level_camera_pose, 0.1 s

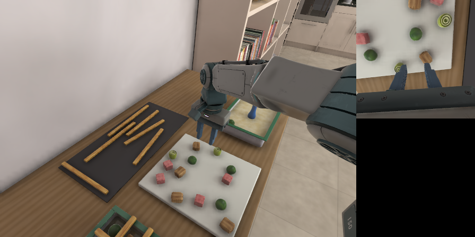R 111 461 491, 0 100 0, -82 0 57, 35. Base. Camera 537, 3 62 79, 100 -4 0
R528615373500600500418500557035 B500500500

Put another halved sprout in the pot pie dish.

R520617364500600500418500557035
